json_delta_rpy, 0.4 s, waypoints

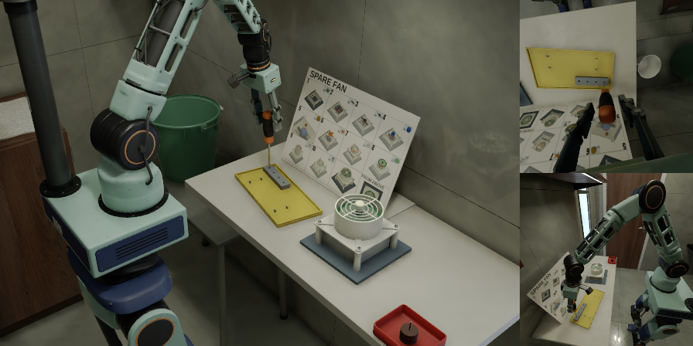R 542 183 184, 20 2 -98, -12 99 0, 56. Base. Camera -381 -992 955, 51 67 -54, 80 -61 0

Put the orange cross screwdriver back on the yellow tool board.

{"arm": {"position": {"x": -2.0, "y": -3.4, "z": -2.7}, "rotation": {"roll": 1.1, "pitch": -13.3, "yaw": 28.1}}, "base": {"forward": -0.2, "left": 0.1, "turn_left": 0.0}}
